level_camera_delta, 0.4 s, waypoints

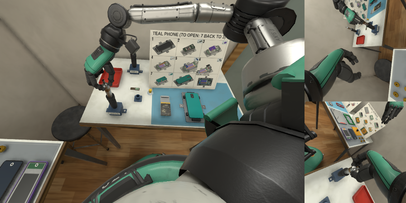R -160 314 285, -1 100 0, -84 -1 -55, 16, tips 15 32 124, 24 61 125, 7 64 125, -10 43 56, -22 42 51. L -484 198 115, -30 91 30, -70 1 -71, 32, tips 15 -23 124, 24 -70 125, 6 -71 125, -10 -40 66, -21 -39 59. Base. Head -32 51. Camera 1313, 4 82 56, 100 -5 0

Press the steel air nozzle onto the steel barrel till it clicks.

R500497500500500499485t504533485i497486494m498482492r500500500l501499501 L499500501500500500501t500500500i500499500m500500500r500499499l500500500
